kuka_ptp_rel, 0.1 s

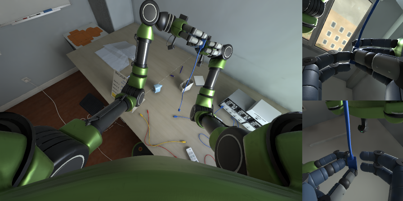R joints 17 31 101 122 -94 -105, 461 -192 1417, -66 53 54, -56 -82 11, 25, tips 0 -21 129, 12 20 131, -12 20 131. L joints -24 51 97 65 -96 -100, 467 -201 1430, -67 -74 -2, 67 -59 -46, 5, tips 0 12 129, 12 -10 131, -12 -9 131. Torso joints 668. Base. Head 0 62. Camera 100 -2 1654, 47 0 -88, 0 -100 0

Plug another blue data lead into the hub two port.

R: GRIP(24.9)
L: GRIP(0.0)
